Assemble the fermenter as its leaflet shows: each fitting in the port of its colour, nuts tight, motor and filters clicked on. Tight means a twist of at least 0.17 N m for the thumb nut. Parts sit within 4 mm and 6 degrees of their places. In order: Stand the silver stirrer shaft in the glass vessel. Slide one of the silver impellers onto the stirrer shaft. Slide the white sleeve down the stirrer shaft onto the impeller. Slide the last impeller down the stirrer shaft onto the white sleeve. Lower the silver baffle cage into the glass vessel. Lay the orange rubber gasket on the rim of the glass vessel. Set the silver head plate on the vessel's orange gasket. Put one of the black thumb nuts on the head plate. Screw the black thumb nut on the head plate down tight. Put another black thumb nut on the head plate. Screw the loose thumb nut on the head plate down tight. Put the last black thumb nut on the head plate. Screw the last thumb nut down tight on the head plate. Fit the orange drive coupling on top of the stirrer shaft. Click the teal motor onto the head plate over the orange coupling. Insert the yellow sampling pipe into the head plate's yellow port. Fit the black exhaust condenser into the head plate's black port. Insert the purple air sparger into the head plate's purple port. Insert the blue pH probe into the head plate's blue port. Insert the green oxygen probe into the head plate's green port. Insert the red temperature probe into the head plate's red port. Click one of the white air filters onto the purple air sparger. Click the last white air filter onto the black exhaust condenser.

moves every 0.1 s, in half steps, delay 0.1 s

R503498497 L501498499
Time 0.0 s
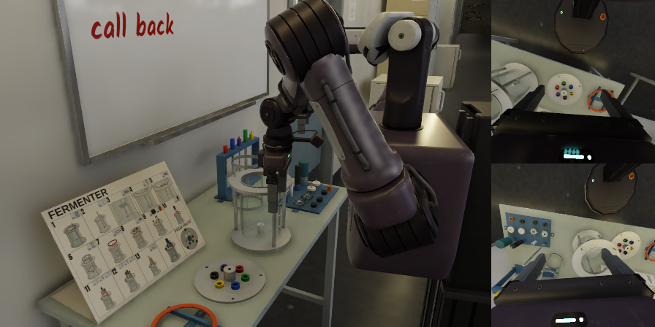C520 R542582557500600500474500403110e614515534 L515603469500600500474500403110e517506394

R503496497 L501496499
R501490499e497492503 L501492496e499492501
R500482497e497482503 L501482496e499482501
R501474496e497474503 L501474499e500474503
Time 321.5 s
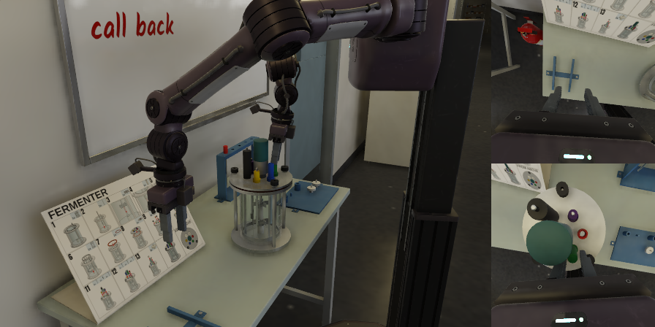C520 R518604546487599503524500597026e522491604 L455615452500600500544500590044e511502426

R500480581e541470573
R489500598e554494588
R475510597e567532601
R463516592e564536582
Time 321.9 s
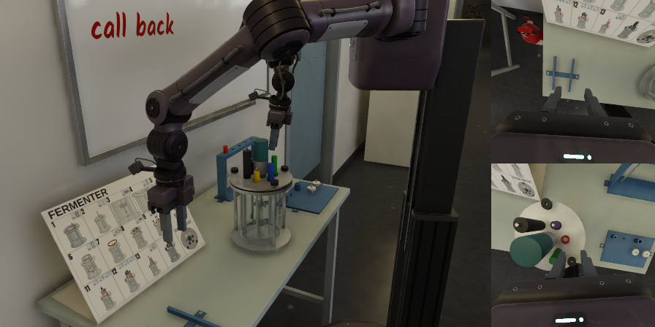C520 R517598561486599503524500597034e531486619 L455615452500600500544500590044e511502426

R453516590e557530562
R446514582e546524545
R445514581e532512528
R447518579e524510519
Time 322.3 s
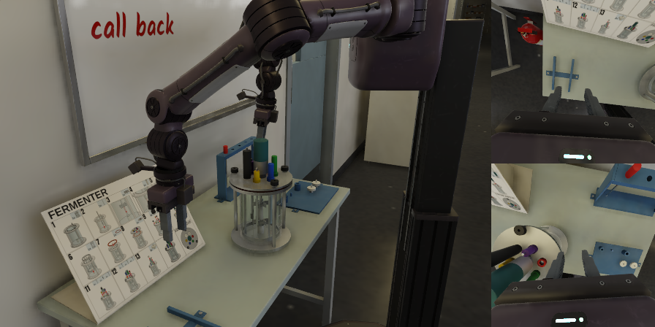C520 R506602581487599503524500597034e544493634 L455615453500600500543500590044e511502426

R445516581e523522517
R444514582
R446516582
R446516582
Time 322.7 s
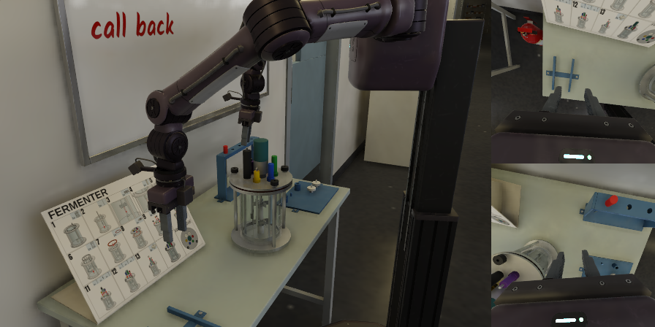C520 R494606599487599503524500597034e550496638 L455615453500600500544500590044e511502426

R449516582
R452512580
R458512575
R471510559
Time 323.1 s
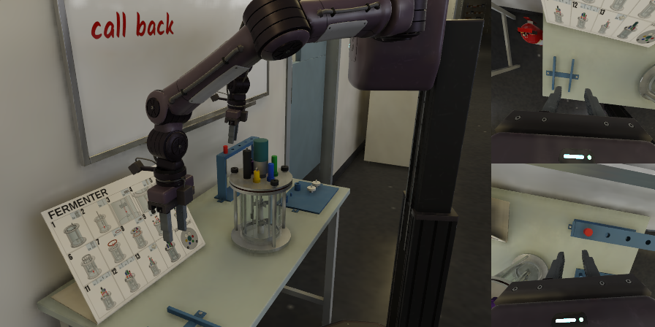C520 R482610617487599503524500597034e549498637 L455615453500600500544500590044e511502426

R481506540
R491500521
hold
hold
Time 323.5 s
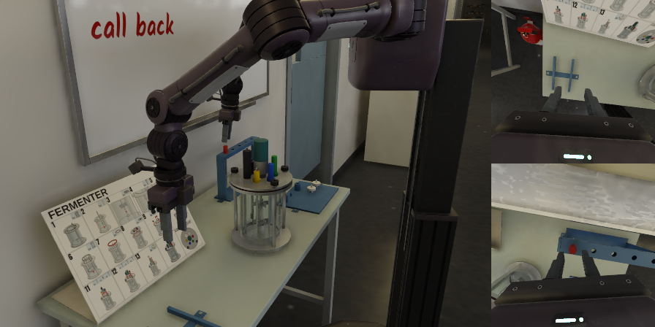C520 R476611627487599503524500597034e547500636 L455615453500600500544500590044e511502426

hold
hold
hold
hold
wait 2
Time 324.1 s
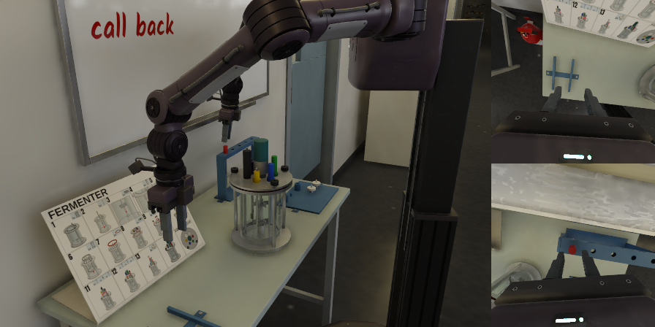C520 R476611627487599503524500597034e547500636 L455615453500600500544500590044e511502426

hold
R502524499
R499548498
R499552498
R500542500
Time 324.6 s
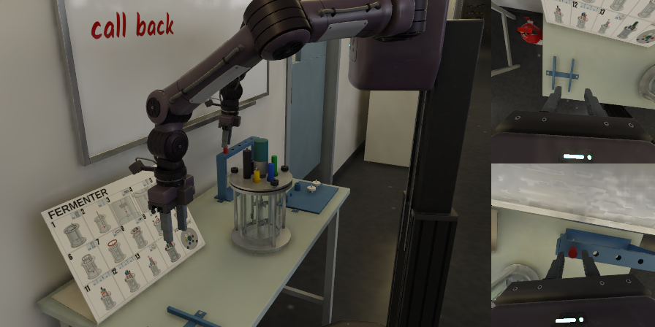C520 R476618627487599503524500597034e545503635 L455615453500600500544500590044e511502426

R503522500
hold
hold
R502498499500500500466
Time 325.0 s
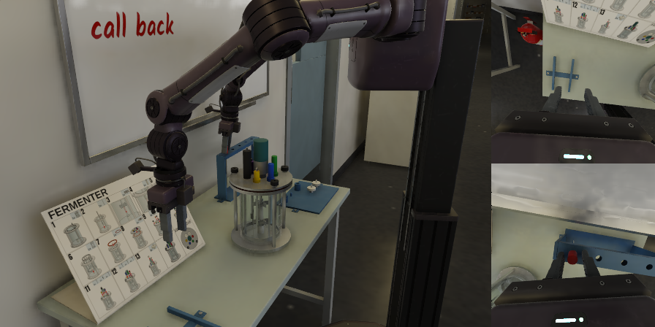C520 R476623627487599503524500597034e544506633 L455615453500600500544500590044e511502426

hold
hold
hold
hold
